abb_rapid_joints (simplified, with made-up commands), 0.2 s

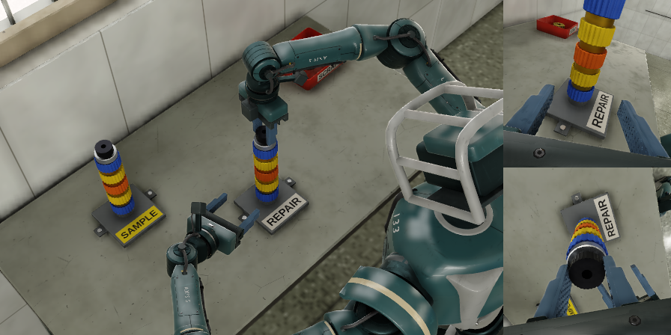R joints 121 7 -99 68 -59 97 -15, 482 -2 255, 0 0 -100, -97 26 0, 38. L joints 90 62 -104 102 -11 42 -93, 466 117 124, 10 -96 -26, -99 -10 1, 76. Torso joints 242. Base. Camera -141 746 1375, 41 -46 -79, -78 -62 -4
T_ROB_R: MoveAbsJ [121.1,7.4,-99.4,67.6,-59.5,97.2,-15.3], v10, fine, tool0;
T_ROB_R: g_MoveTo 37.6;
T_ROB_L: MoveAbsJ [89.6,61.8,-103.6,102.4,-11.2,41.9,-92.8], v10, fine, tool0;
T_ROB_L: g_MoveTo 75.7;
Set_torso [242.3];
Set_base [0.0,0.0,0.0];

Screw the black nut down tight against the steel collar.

T_ROB_R: MoveAbsJ [123.0,6.9,-102.5,67.4,-56.9,96.0,10.6], v80, fine, tool0;
T_ROB_R: g_MoveTo 0.2;
Set_base [-0.1,-0.2,0.0];
